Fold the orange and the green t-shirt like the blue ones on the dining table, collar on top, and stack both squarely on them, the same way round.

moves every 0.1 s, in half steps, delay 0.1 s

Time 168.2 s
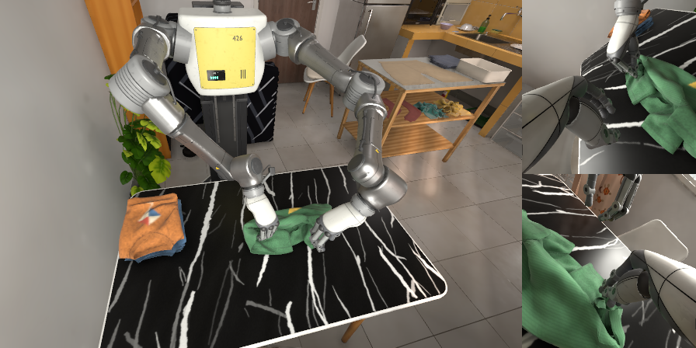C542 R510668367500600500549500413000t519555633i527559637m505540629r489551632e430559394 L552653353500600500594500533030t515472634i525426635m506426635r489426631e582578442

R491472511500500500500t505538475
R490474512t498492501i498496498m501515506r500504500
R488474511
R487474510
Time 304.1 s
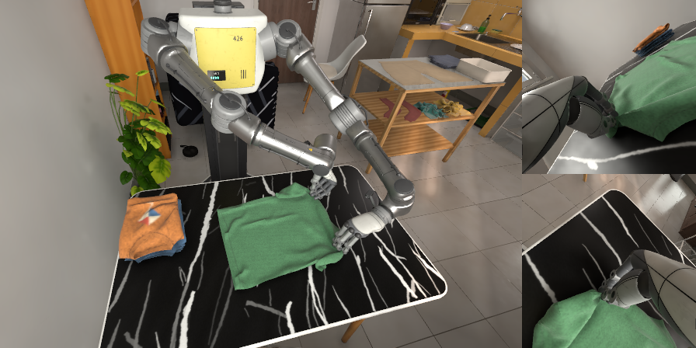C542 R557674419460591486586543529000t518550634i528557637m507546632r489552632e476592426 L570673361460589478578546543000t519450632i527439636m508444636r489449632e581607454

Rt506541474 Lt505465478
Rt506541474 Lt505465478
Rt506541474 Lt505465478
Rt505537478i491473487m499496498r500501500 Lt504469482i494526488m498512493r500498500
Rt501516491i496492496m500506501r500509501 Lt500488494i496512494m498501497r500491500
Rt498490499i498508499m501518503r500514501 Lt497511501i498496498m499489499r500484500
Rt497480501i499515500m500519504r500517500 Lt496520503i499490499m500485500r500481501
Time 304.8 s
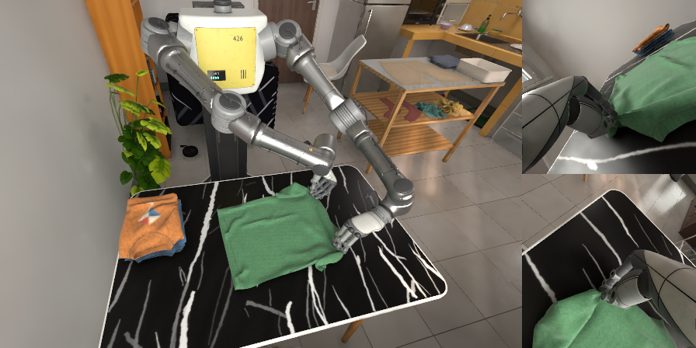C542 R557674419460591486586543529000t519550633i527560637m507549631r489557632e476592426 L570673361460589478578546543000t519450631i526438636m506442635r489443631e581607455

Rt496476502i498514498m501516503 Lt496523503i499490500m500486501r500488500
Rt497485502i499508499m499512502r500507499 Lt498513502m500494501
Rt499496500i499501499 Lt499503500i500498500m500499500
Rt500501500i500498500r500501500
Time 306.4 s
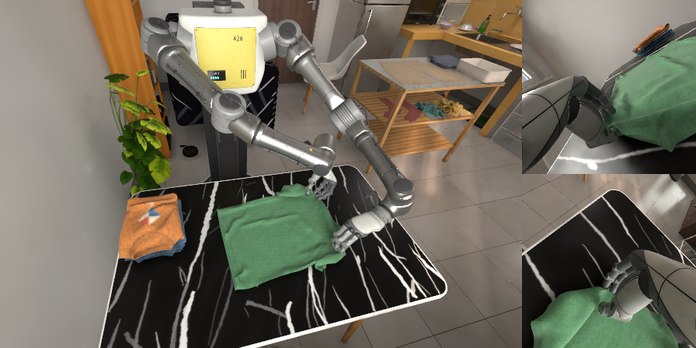C542 R557674419460591486586543529026t515529634i525572635m506572636r488572632e476592426 L570673361460589478578546543026t515471634i525429635m507428635r489428631e581607455

R491472498501502496500e491482480 L506470508
R490472500503504497500e488480480 L508470509
R490472500503504497500e490482481 L508472506
R489472501503502497500e487482481 L508472506
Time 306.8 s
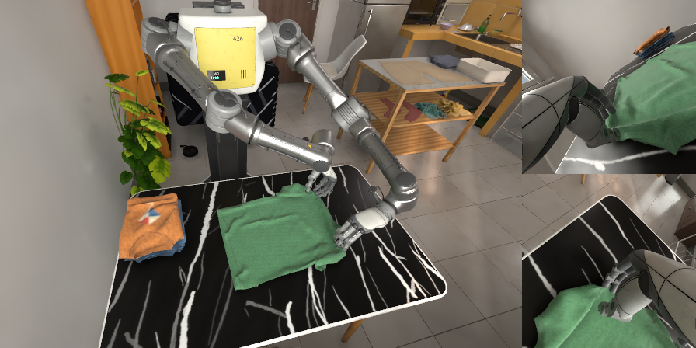C542 R556669419462592486587540529027t515529634i525572635m506572636r488572632e472588421 L572669362460589478578545543026t515471634i525429635m507428635r489428631e585607458

R488472498501502496500e490482481 L508472506
R492474501e492484488 L508474506
R494484501e500494497 L503482505
Re503500503
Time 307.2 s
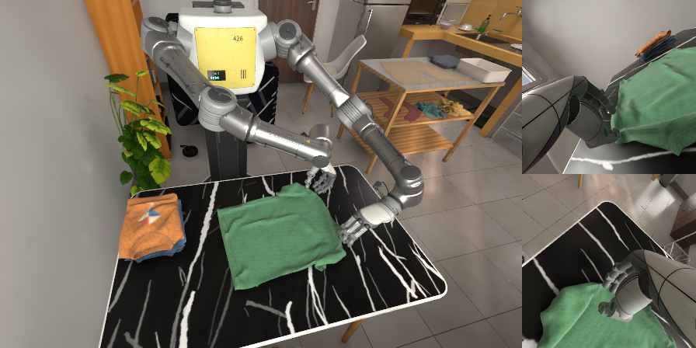C542 R554663418464593488589538527027t515529634i525572635m506572636r488572632e469584416 L575663363460589478578545543026t515471634i525429635m507428635r489428631e588605460

hold
hold
R496496502
hold
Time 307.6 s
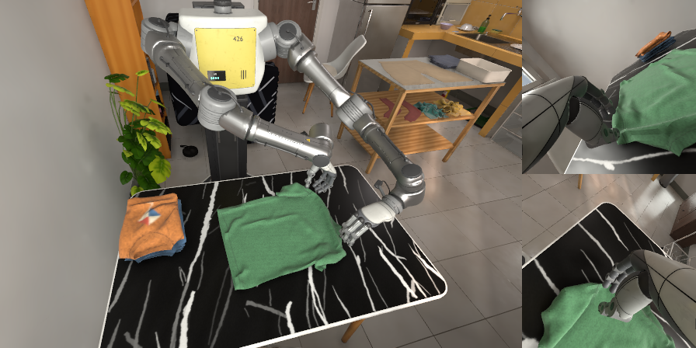C542 R554663418464593488588538527027t515529634i525572635m506572636r488572632e469583416 L575663363460589478578546543026t515471634i525429635m507428635r489428631e588605461

L497496503
L499496502
L497496500
hold
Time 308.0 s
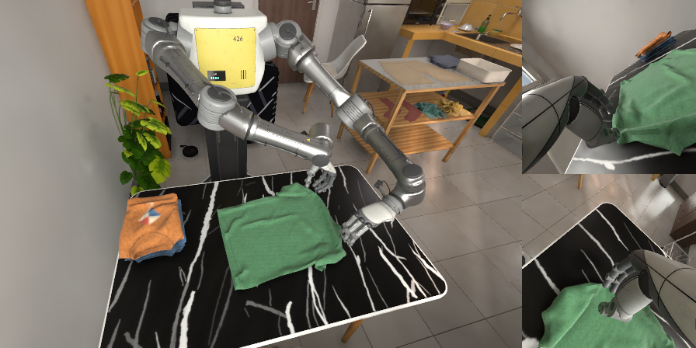C542 R554662418464593488588538527027t515529634i525572635m506572636r488572632e469583416 L575663363460589478578546543026t515471634i525429635m507428635r489428631e588605460

hold
hold
R467480499501510493500 L505484507503502497500e502482491
R439462499503518487500 L511472509505502494500e512474495
R442464499503516487500 L508472506504502493500e508480496
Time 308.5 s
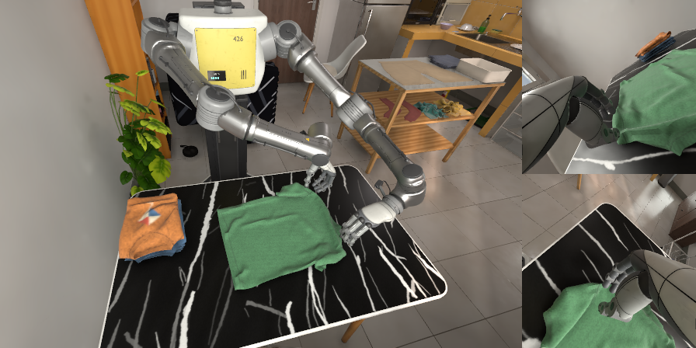C542 R552661418465593489590536525026t515529634i525572635m506572636r488572632e465582412 L576662363461589478578545543026t515471634i525429635m507428635r489428631e589604460

R460476501504512493500 L502480507e501488493
R475482503503508497500 L505486507501500498500e498490493
R477484502503508497500 L506488505503500497500e498492490
R483486524504500495500e467558499 L503488505
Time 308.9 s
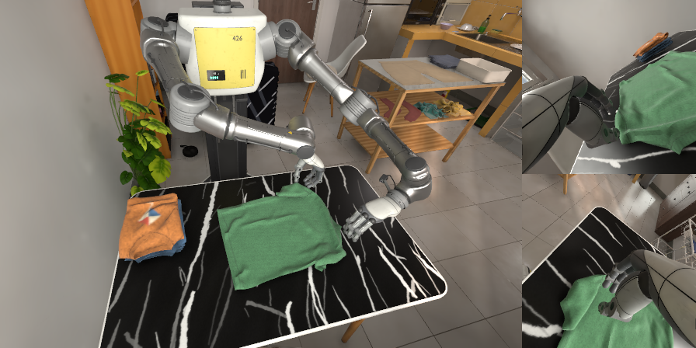C542 R543656418471596494594529517026t515529634i525572635m506572636r488572632e453577404 L577658363464591480580541543026t515471634i525429635m507428635r489428631e591601461

R482482522502500494500e456654531 L502486504500502497500
R461478491499514494500e438674545 L503482505501502496500
R435468478500524490500e425636542 L508472506504502493500
R422462491502524488500e427618549 L511466509504502493500
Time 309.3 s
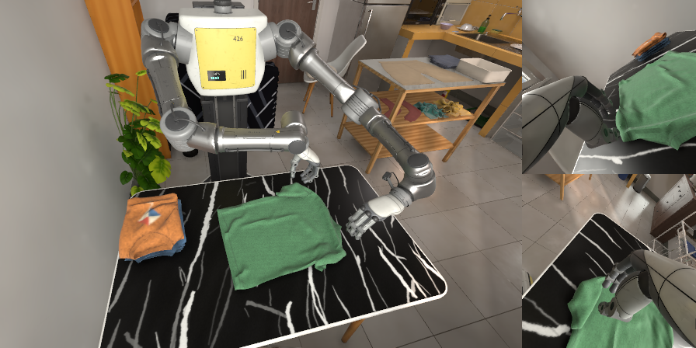C542 R538652420476597497596524512026t515529634i525572635m506572636r488572632e442601407 L580655364466592482582539543026t515471634i525429635m507428635r489428631e593600462

R417464497500524490500e437614562 L515468510505502494500
R416474496498522490500e444600565 L515476510504502495500
R413482493498522493500e443580560 L515480510502502494500
R410490493498522493500e444564555 L512484510501502496500
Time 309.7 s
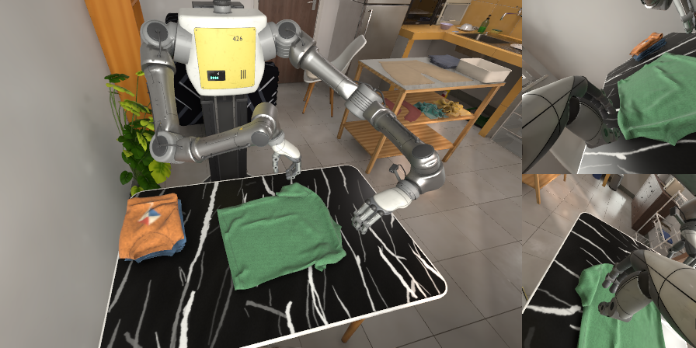C542 R522645418486599501599514495026t515529634i525572635m506572636r488572632e426625419 L583650366470594485584533543026t515471634i525429635m507428635r489428631e595596462

R410492493497520495500e444554552 L511484509501502496500
R411492495497520495500e445546551 L511484509503502497500
R411490495498520493500e445540551 L512484510503504497500
R411490495499520494500e447536549 L511484512501504496500
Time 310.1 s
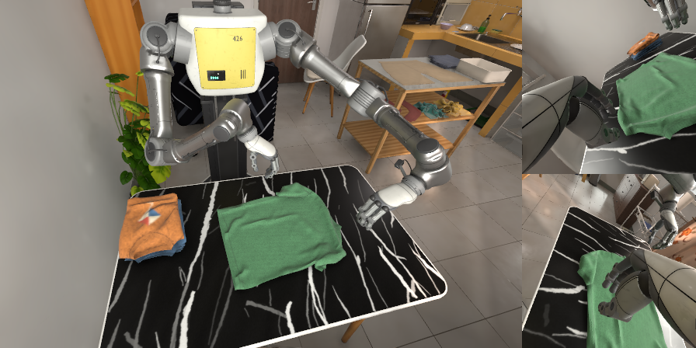C542 R503643416492600501597508479026t515529634i525572635m506572636r488572632e413638432 L586647367473595487586530542026t515471634i525429635m507428635r489428631e597593463

R411492495498522496500e447530549 L511484512501502496500
R411492495497522495500e445526548 L512486510504502495500
R411490495498520493500e444522547 L512484510504502495500
R426492496499516494500e456516539 L509486508501502496500
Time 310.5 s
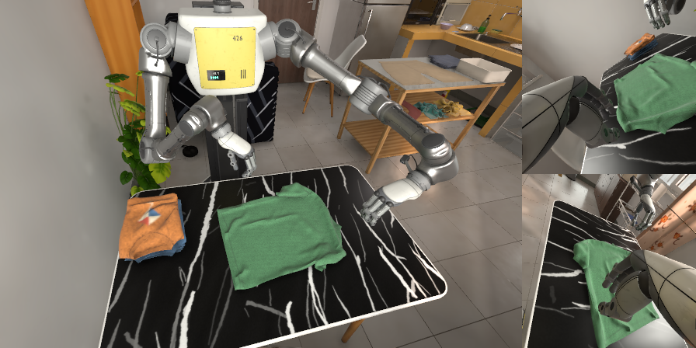C542 R485641415498600500593502463026t515529634i525572635m506572636r488572632e400645443 L590644369475596489587527540026t515471634i525429635m507428635r489428631e598591463

R460496498
hold
hold
hold
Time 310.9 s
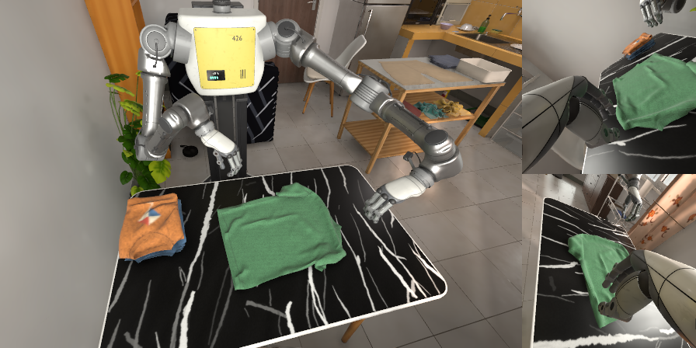C542 R475640414501600500590499457026t515529634i525572635m506572636r488572632e394647449 L591643370477597490588525540026t515471634i525429635m507428635r489428631e599589463

hold
R497498503
R500498503
R505496504498494496500
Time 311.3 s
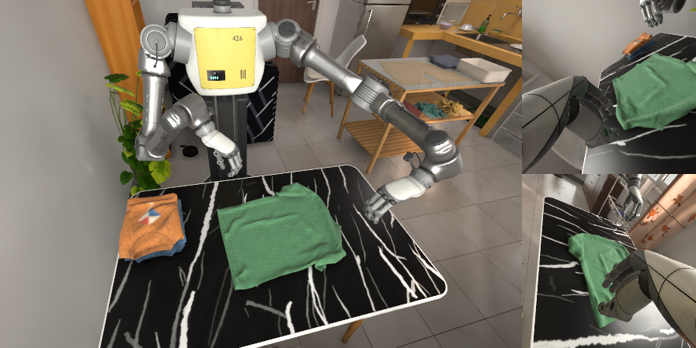C542 R475640414500600500590500457026t515529634i525572635m506572636r488572632e395647448 L591643370477597490588525540026t515471634i525429635m507428635r489428631e599589463

R513494506496484492500
R522490508496476489500e498496493
R531484513494468482500e498494490
R538478513492462475500e496496492
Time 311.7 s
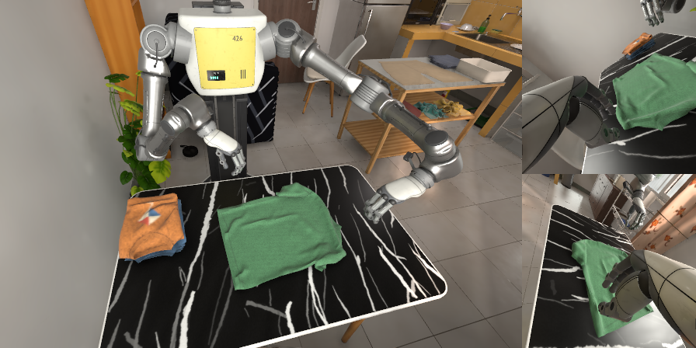C542 R478639415504600499593496464026t515529634i525572635m506572636r488572632e395647448 L591643370477597490588525540026t515471634i525429635m507428635r489428631e599589463

R543472514491460470500e495496493
R547464512489458463500e495494493
R548452508488458454500e495496493
R547440502489464447500e496496492
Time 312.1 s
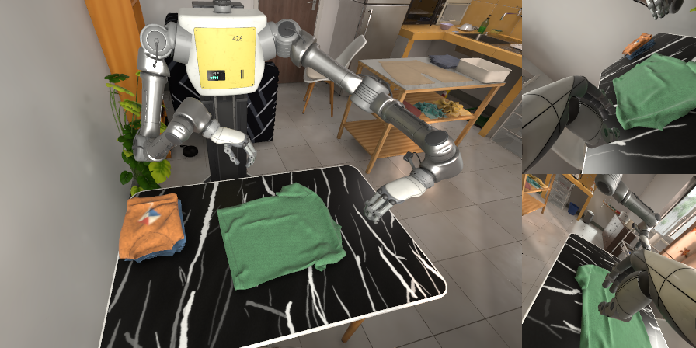C542 R488634417523597496597477492026t515529634i525572635m506572636r488572632e394646446 L591643370477597490588525540026t515471634i525429635m507428635r489428631e599589463

R544430490488472441500e495494491
R538422469488480436500e495494491
R530416444490494433500e495494491
R519418417492510434500e495494491
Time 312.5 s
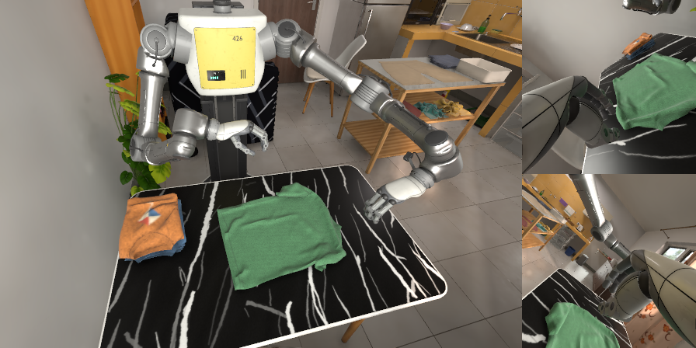C542 R501617415564577498575438521026t515529634i525572635m506572636r488572632e392644443 L591643370477597490588525540026t515471634i525429635m507428635r489428631e599589463

R507426387497526438500e495492491
R494440358502542444500e497492487
R485460338510554456500e498490483
R479480330520558470500e500484474
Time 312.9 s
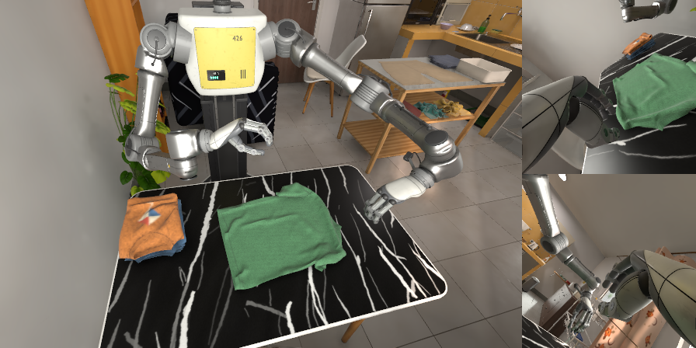C542 R505601395588546487547413517026t515529634i525572635m506572636r488572632e391641439 L591643370477597490588525540026t515471634i525429635m507428635r489428631e599589463

R481496337528558482500e504476464
R489510356536554494500e507470457
R501520385544546503500e509462451
R511526414549538509500e509454445
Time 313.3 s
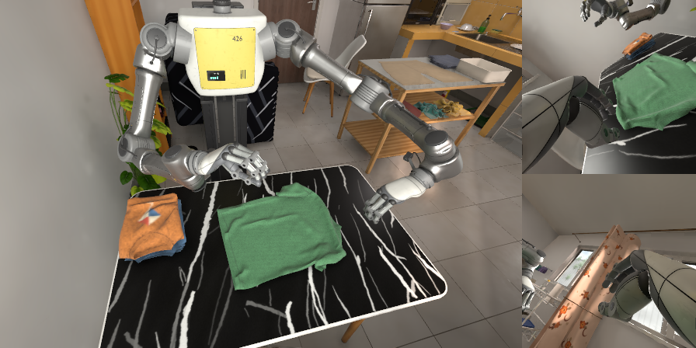C542 R501598355583536457530407480026t515529634i525572635m506572636r488572632e390635431 L591643370477597490588525540026t515471634i525429635m507428635r489428631e599589463

R518540440551532516500e511448442
R519550461551528523500e511442442
R514558480551524529500e510440444
R502566494549522535500e507438447
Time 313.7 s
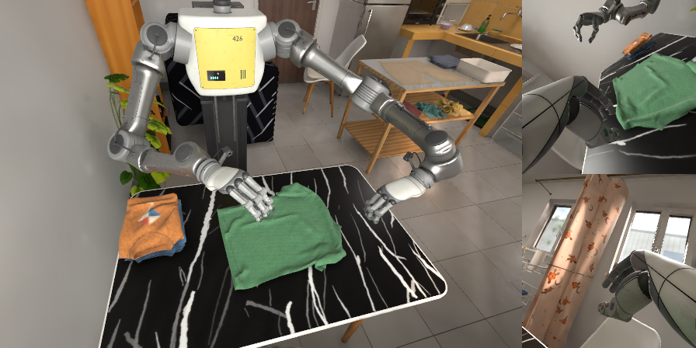C542 R504606341570556456529421446026t515529634i525572635m506572636r488572632e392624419 L591643370477597490588525540026t515471634i525429635m507428635r489428631e599589463

R491570505545520540500e508438452 L497496503
R479568514541518541500e507438457
R469564522537516540500e506442461
R463554524531514541500e507446467
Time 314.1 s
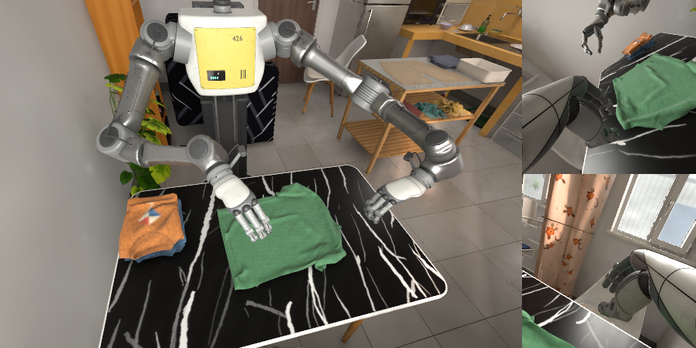C542 R503625340543587474535458416026t515529634i525572635m506572636r488572632e393612410 L592643370477597490588525540026t515471634i525429635m507428635r489428631e599589464

R458546525528512538500e508452471
R458536525525510536500e507456475
R461528522519508531500e509464479
R466518519515506525500e508468484
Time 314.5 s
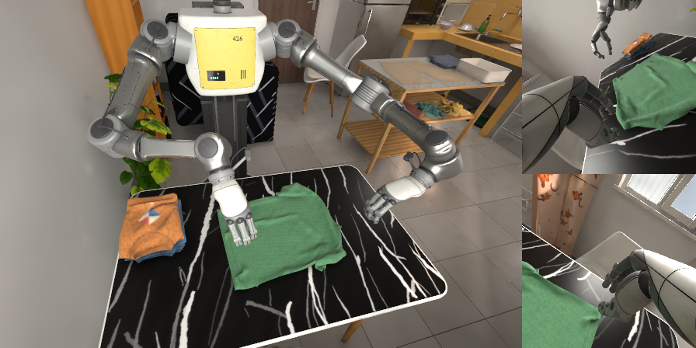C542 R493637346515598491534487407026t515529634i525572635m506572636r488572632e393603404 L592643370477597490588525540026t515471634i525429635m507428635r489428631e599589464

R475512515512504517500
R482506509507502511500
R491502505
R496498502500500503500
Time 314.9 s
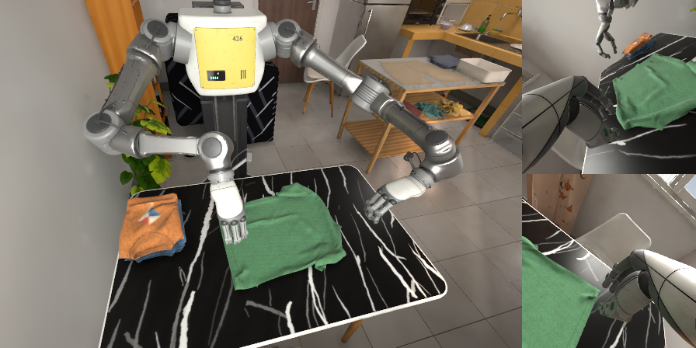C542 R487640350501600499532499405026t515529634i525572635m506572636r488572632e393599402 L592643370477597490588525540026t515471634i525429635m507428635r489428631e599589464

hold
hold
L494498501500498500500
R500506497 L487502494501486498500
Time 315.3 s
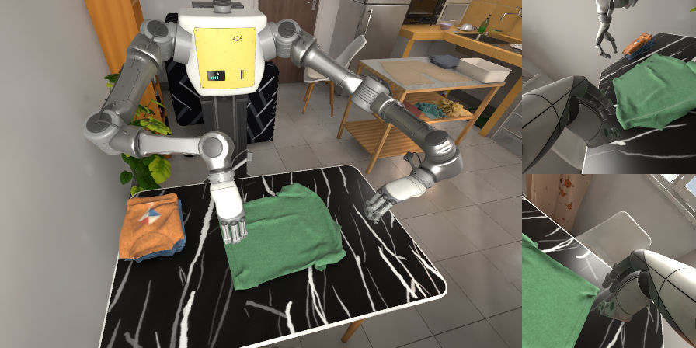C542 R487640350500600500531500405026t515529634i525572635m506572636r488572632e393598402 L592643370477597490588525540026t515471634i525429635m507428635r489428631e599589464

R500512490 L478506489505472497500
R503516487 L473506486505464497500
R503516487 L471506484504464495500
R503516487 L470508486504464495500
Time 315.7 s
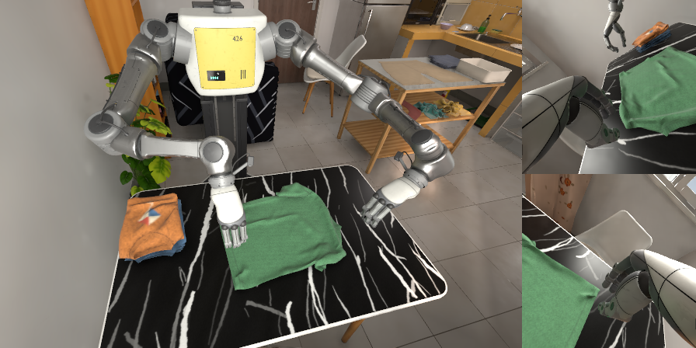C542 R487643348500600500532500405026t515529634i525572635m506572636r488572632e395599402 L588644367480597489580522555026t515471634i525429635m507428635r489428631e601592469

R503514487 L471506484503464497500
R503514487 L471508484504464498500e507498511
R503516487500500500500 L471508484504464498500e503498505
R503516487 L471506484504464495500
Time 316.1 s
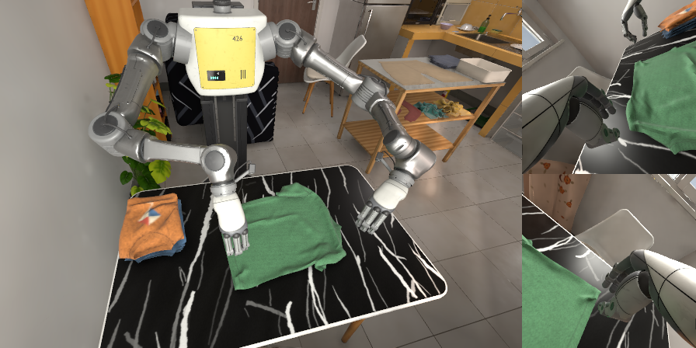C542 R489646345500600500532500405026t515529634i525572635m506572636r488572632e397600402 L583647364486598489564517575026t515471634i525429635m507428635r489428631e604592473

R503514487 L470506483504464495500
R503516487 L470506483504464495500
R503516487 L470508483503466497500
R502516488 L470508483503466497500
